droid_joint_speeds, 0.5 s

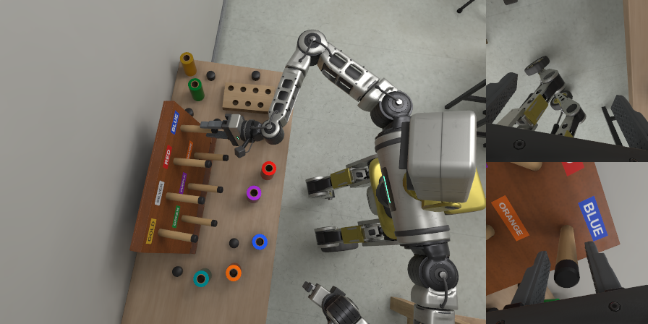R joints 87 55 -92 116 14 -78 10, 582 -264 271, 91 -27 -30, 23 -27 93, 42. L joints 84 78 -77 136 95 -96 104, 300 280 182, 0 0 -100, 73 -68 0, 110. Torso joints 407. Base. Camera 512 81 1228, -3 -23 -97, -99 13 0

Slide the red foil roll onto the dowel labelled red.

[0.10, 0.20, -0.01, 0.46, 0.07, -0.25, 0.03, 0.62, -0.01, -0.54, -0.04, -0.05, -0.07, -0.02, 0.48, 0.29, 0.000, 0.000, 0.000, 0.000]
